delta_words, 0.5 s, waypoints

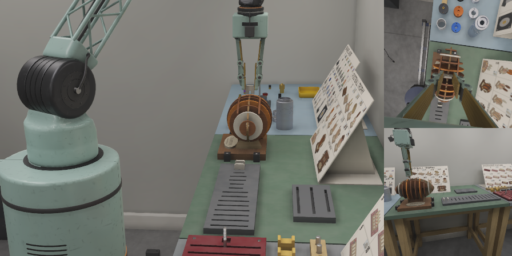R 189 476 2063, -1 100 0, 99 1 -14, 31. Base. Camera 700, -1 29 96, 100 3 0

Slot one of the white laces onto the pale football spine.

R down 20 tipaway 0 close 31 B500500500
